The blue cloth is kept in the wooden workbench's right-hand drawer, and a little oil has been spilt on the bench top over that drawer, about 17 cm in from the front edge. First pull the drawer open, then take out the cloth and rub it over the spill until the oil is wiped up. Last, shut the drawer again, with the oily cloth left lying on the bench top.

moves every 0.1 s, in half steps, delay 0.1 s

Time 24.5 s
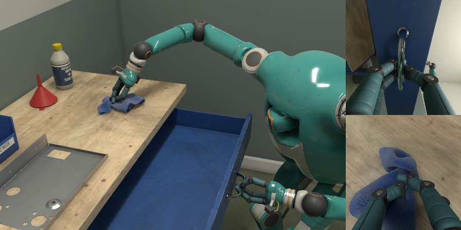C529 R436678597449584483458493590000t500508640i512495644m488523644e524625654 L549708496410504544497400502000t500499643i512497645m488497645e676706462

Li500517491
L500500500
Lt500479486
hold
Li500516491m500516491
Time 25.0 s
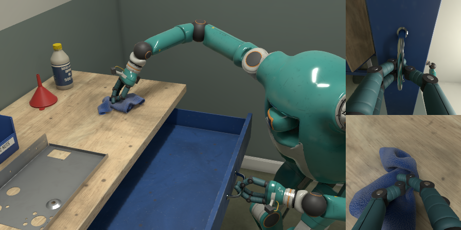C529 R436678597449584483458493591000t500508640i512495644m488523644e524625654 L549707497410504544497400502000t500498643i512497645m488497645e675706462

Lt500480486
R498508504t500512492i500488493m500490498 Lt500495495i500506497m500506497
R499506502t500495500i500504499m500494500 Lt500508502i500496502m500496502
R499504502t500481504i500515502m500492502 Lt500517502i500487502m500487502
R499502502t500468505i500525503m500502502 L500500500t500523502i500481502m500481502
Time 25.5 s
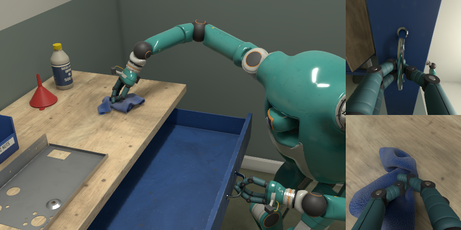C529 R436678597449585483458493591000t500505639i512496642m488521645e524625654 L549708497410504544497400502000t500506644i512493646m488493646e675706462

R500500500t500458506i500536505m500513502
R499496497t500456506i500541506m500517501 Lt500510500i500491500
R499488497t500460501i500534501 Lt500503500
R501480498t500471499i500513500m500504500 Lm500499500
R503462499i500501500m500499500 Li500501500
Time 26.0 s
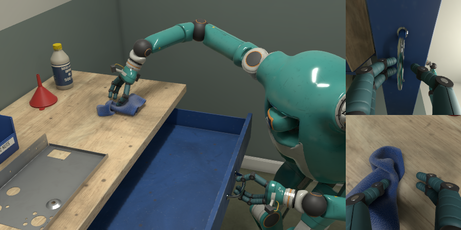C529 R437675597450585483458493591067t500453644i512539646m488535647e524624654 L549708497410504544497400502029t500523645i512478647m488478647e675706462

R506442501t500494500i500494501 Li500501500
R515428505t500512502 Lt500499501m500501500
R524418509t500518502i500497500
R532416512t500516502
R536416512 Lt500499500
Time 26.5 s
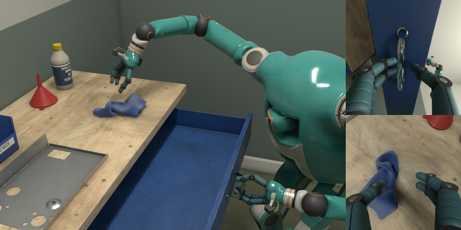C529 R442655599450585483458493591054t500462646i512533647m488533647e529618656 L549707497410504544497400502027t500523646i512479647m488478647e675706462

R531430510t500504500
R522454505
R509478504
R504490502
R500498500
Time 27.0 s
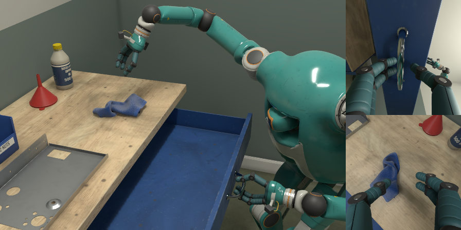C529 R447643601450585483458493591050t500466646i512533647m488533647e532615657 L549708497411504544497400502027t500522646i512479647m488479647e675706462

hold
hold
hold
hold
R499502502
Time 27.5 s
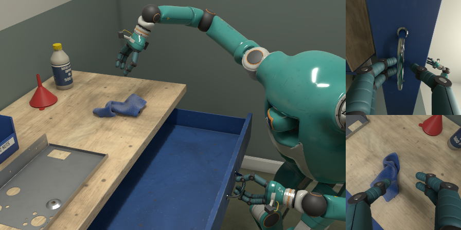C529 R447643601450585483458493591050t500466646i512533647m488533647e532615657 L549708497410504544497400502027t500522646i512479647m488479647e675706462

hold
hold
hold
L495500502501500498500
L487500505
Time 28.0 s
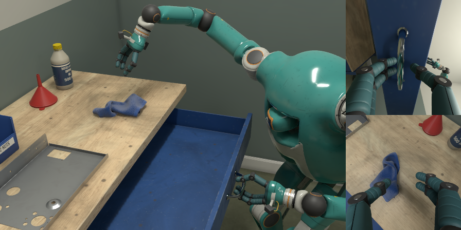C529 R447644601450585483458493591050t500466646i512533647m488533647e532615657 L549708497411504544496400502027t500522646i512479647m488479647e675707462

L471500511
L451502517
L427502524
L406502532
L394502535i500501500
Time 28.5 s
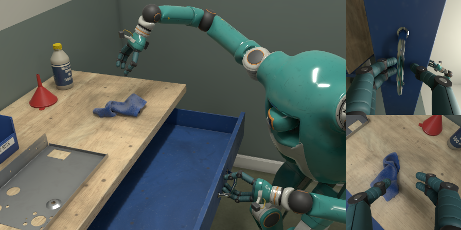C529 R447644601450585483458493591050t500466646i512533647m488533647e532615657 L535708502410504544496400502026t500522645i512479646m488479647e660716470

L390502538500502500500
L390502538
R498502499 L392502539
L392502539
L394502540499502497500
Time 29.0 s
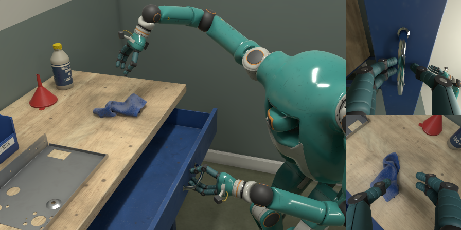C529 R447644601450585483458493591050t500466646i512533647m488533647e532615657 L507708511411503545497400502026t500523645i512480646m488479647e631723480

L394502540i500499501
L394502540
L393502542
L392504543500502500500
L397504543
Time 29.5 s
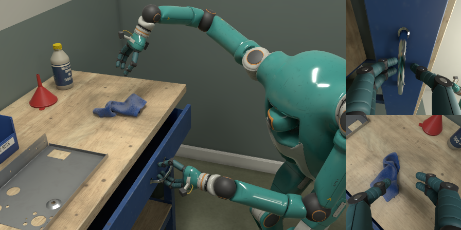C529 R447644601450585483458493591050t500466646i512533647m488533647e532615657 L482708519411504545497400502026t500523645i512480646m488479647e609720484

L405502540i500498501
L421502534t500499500i500497501
L439502527
L458502520i500496501
L471502515
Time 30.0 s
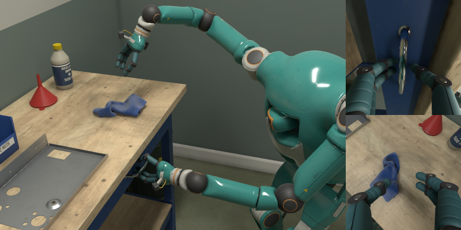C529 R447644601450585483458493591050t500466646i512533647m488533647e532615657 L461709527411503546497400501025t500522645i512480646m488479647e587710484

L482500505i500499500
hold
Li500500501
hold
Lt500501500
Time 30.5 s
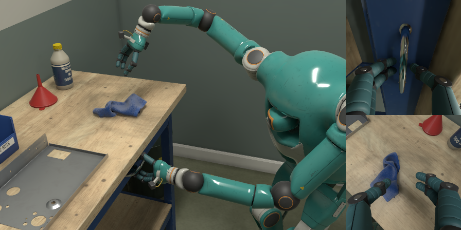C529 R447644601450585483458493591050t500466646i512533647m488533647e532615657 L459709528411504546497400502026t500522645i512479646m488479647e583708485

L495498498t500511500i500490501m500492499
L504498491t500522500i500479501m500483499
L527496479t500523500i500476501
L552490467t500520499i500488500m500490500
L570488457t500512499i500499499
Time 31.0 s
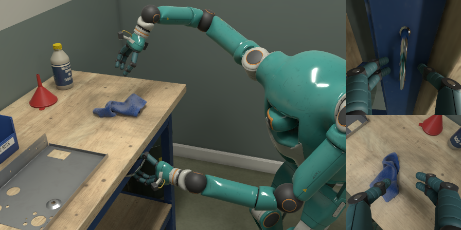C529 R447644601450585483458493591050t500466646i512533647m488533647e532615657 L465708524411504546497400502066t500544645i512458647m488463646e589712484

L581484453t500501500
L582478454t500493501i500503500
L576474458t500491501
L561478466i500501500
L541486477
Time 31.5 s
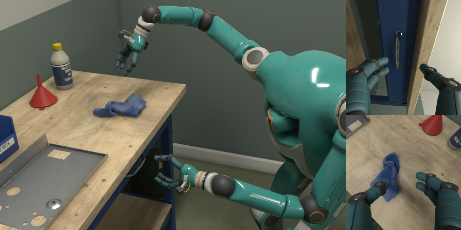C529 R447644601450585483458493591050t500466646i512533647m488533647e532615657 L484703514411504546496400502062t500541646i512462647m488462647e606719481

L521492488
hold
hold
hold
L500500500
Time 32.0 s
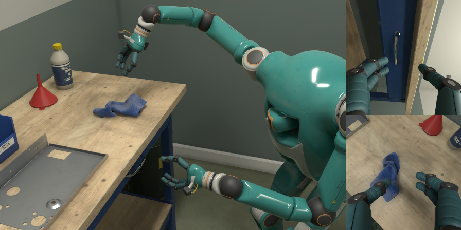C529 R447644601450585483458493591050t500466646i512533647m488533647e532615657 L488701512411504546497400502060t500540646i512462647m488462647e611720479

hold
hold
hold
hold
hold
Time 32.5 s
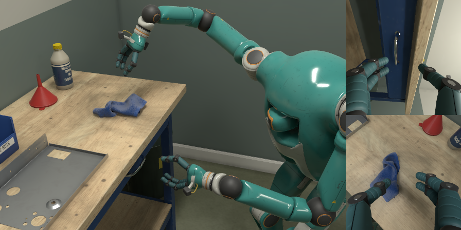C529 R447644601450585483458493591050t500466646i512533647m488533647e532615657 L488701512411504546497400502060t500540646i512462647m488462647e611720479

hold
hold
hold
hold
hold
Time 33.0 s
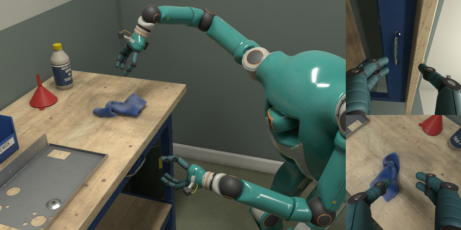C529 R447644601450585483458493591050t500466646i512533647m488533647e532615657 L488701512411504546497400502060t500540646i512462647m488462647e611720479

hold
hold
hold
hold
hold
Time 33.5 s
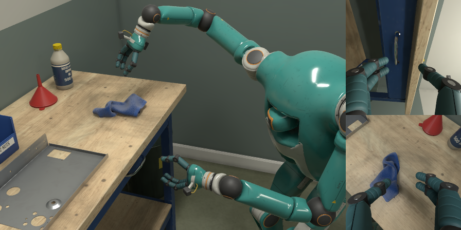C529 R447644601450585483458493591050t500466646i512533647m488533647e532615657 L488701512411504546497400502060t500540646i512462647m488462647e611720479

done
